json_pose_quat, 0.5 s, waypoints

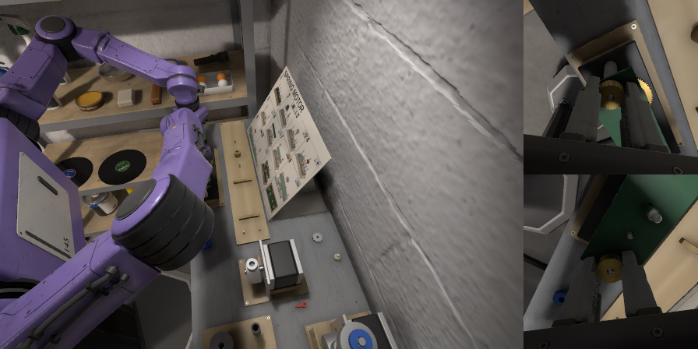R 424 65 114, 0 0 -100, 92 40 0, 24. L 483 247 114, 0 0 -100, 57 -82 0, 24. Base. Camera 374 -417 721, 29 54 -79, 87 -49 -2
{"right": {"position": [0.424, 0.065, 0.114], "rotation": [0.001, 0.549, 0.836, 0.000], "gripper": 0.024}, "left": {"position": [0.483, 0.247, 0.114], "rotation": [0.001, -0.953, -0.301, 0.001], "gripper": 0.024}, "base": [0.000, 0.000, 0.000]}

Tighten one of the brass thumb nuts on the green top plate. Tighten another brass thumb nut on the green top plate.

{"right": {"position": [0.423, 0.066, 0.113], "rotation": [0.000, 0.933, 0.361, -0.001], "gripper": 0.015}, "left": {"position": [0.483, 0.248, 0.113], "rotation": [0.001, -0.952, 0.306, 0.000], "gripper": 0.015}}
